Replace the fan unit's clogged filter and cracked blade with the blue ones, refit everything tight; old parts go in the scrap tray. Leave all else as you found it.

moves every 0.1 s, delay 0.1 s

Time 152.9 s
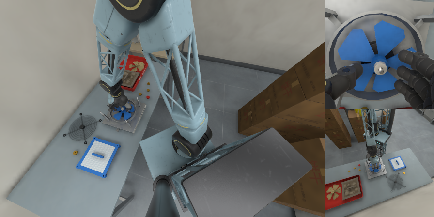C560 R425672350487599504406486530059t500458676i530540678m500541678r470540678e495509317

R508450508500523499500
R518453519499534498500
R531464531498542498500
R540478542497546497500
R544489546497547498500
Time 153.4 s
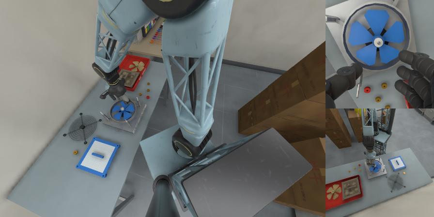C560 R432650357491599508428488568060t500458676i530540678m500541678r470540678e508502304

R545497547498547498500
R545504546498546498500
R543514544498546498500
R540527541497547499500
R533542534498547500500
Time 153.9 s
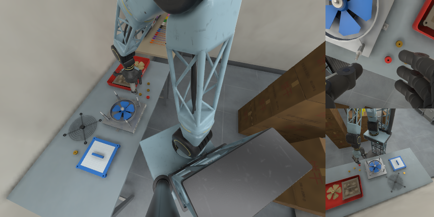C560 R455649380499600506500494600060t500458676i530540678m500541678r470540678e509503308

R525552526498545500500
R516557516498543500500
R509556510499541501500
R505550505500535501500
R502541501500528501500
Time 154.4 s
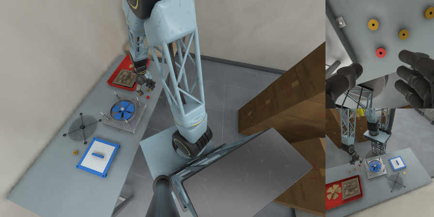C560 R466674391502600500571499570060t500458676i530540678m500541678r470540678e495513327

R501532500500518501500
R501523500501510501500
R501512500
R500503499
R500499500500500500500
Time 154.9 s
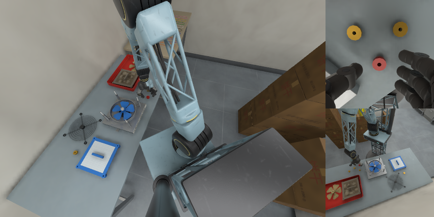C560 R467689392500600500589500546060t500458676i530540678m500541678r470540678e487520336

R500499500
hold
Rt500501500i500499500m500499500
R498505499t500504500i500496500m500495500r500496500
R497511499t500508500i500493500m500492500r500493500
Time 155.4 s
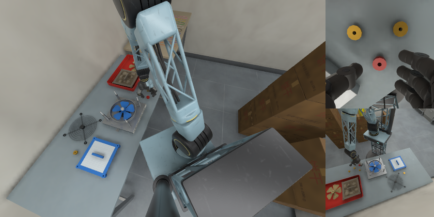C560 R467688392500600500589500546059t500458676i530540678m500541678r470540678e486520336

R497515499t500510500i500490500m500489500r500490500
R499514499t500512500i500489500m500489500r500488500
R500511499t500512500i500488500m500488500r500488500
R500508500t500512500i500488500m500488500r500489500
R500504500t500501500i500499500m500498500r500499500
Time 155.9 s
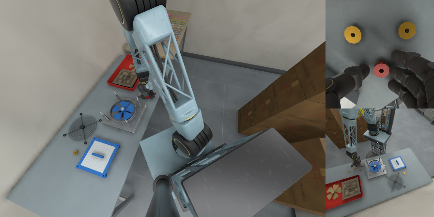C560 R466695391500600500589500546030t500472676i530526678m500526679r470526678e484523340

R500502500t500505498i500498499m500496499r500498499
Rt500510497i500497499m500495498r500496499
Rt500514495i500493498m500492498r500493498
Rm500492498
Rt500512496i500495499m500490498r500496499
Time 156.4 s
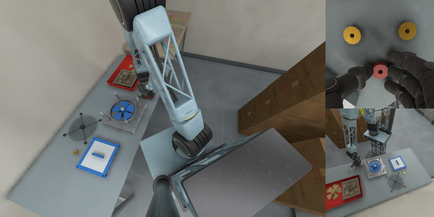C560 R466695392500600500589500546022t500478675i530519677m500523678r470519677e483524341

Rt500511497m500490498
Rr500498500
hold
R501498500500498501500
R501486500500492500500
R500470500500484500500i500498500m500485496r500498500
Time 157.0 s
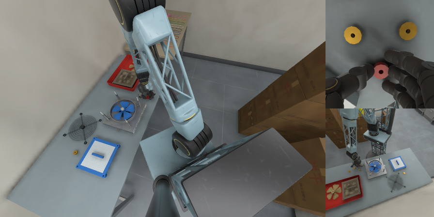C560 R466695391500600500588500547022t500479675i530515676m500525679r470516676e484524341

R499455499500474499500
R498446499501466499500t500510497m500483495
R496441496501460499500
R492438492501457499500
R486440485501456499500
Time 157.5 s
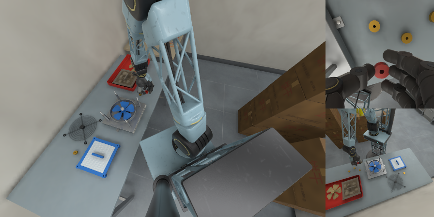C560 R465673391501600502557498582022t500480675i530514676m500525679r470514676e496512327

R479446479501456499500i500499500m500482495r500499500
R471457469501456500500
R463469462501457500500
R458484457501457500500
R455495455501456500500
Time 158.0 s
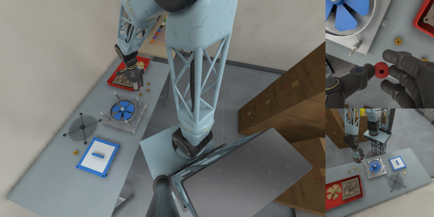C560 R453648378499600505483495598022t500480675i530513676m500525680r470513676e510503309

R455502454500456501500
R457506455500457501500
R460515459500459502500t500509497m500482494
R466524466500463502500
R478532478500470502500
